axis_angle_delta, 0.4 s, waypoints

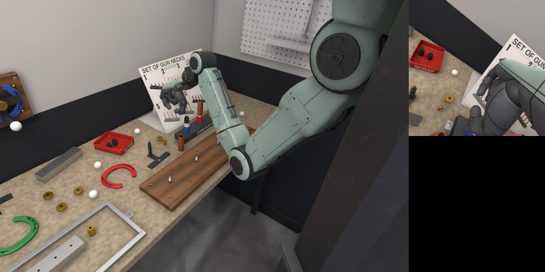R 585 291 149, 3 1 -100, 76 65 3, 12, tips 22 34 128, 23 79 130, 8 52 89, -13 48 80. Base. Camera -289 299 644, 81 -13 -57, -12 -99 5

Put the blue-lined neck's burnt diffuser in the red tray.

position: 3.7 -5.9 -3.4; rotation: -0.12 0.42 0.90 3.2; gripper: 1.2; thumb: 0.0 -0.1 0.0; index: 0.0 0.0 0.0; middle: 0.0 0.0 0.0; ring: 0.0 0.0 0.0
base: 0.0 0.0 0.0
